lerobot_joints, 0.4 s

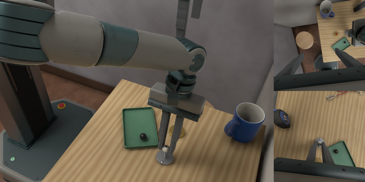R joints 106 18 -125 80 -78 77 -33, 697 -189 51, 1 -27 -96, -100 3 -2, 19. L joints 111 18 -94 81 109 -96 63, 646 60 271, 0 0 -100, 0 -100 0, 128. Torso joints 625. Camera 811 -605 668, -31 65 -70, 90 43 0
{"right_j1.pos": 106.1, "right_j2.pos": 17.5, "right_j3.pos": -125.3, "right_j4.pos": 79.7, "right_j5.pos": -78.0, "right_j6.pos": 76.9, "right_j7.pos": -32.5, "right_grip.pos": 15, "left_j1.pos": 110.8, "left_j2.pos": 18.3, "left_j3.pos": -93.6, "left_j4.pos": 80.7, "left_j5.pos": 108.9, "left_j6.pos": -96.1, "left_j7.pos": 63.0, "left_grip.pos": 100, "t1.pos": 624.6}

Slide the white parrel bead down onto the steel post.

{"right_j1.pos": 105.1, "right_j2.pos": 17.4, "right_j3.pos": -125.5, "right_j4.pos": 79.6, "right_j5.pos": -78.8, "right_j6.pos": 76.1, "right_j7.pos": -32.1, "right_grip.pos": 0, "left_j1.pos": 110.8, "left_j2.pos": 18.3, "left_j3.pos": -93.6, "left_j4.pos": 80.7, "left_j5.pos": 108.9, "left_j6.pos": -96.1, "left_j7.pos": 63.0, "left_grip.pos": 100, "t1.pos": 624.6}
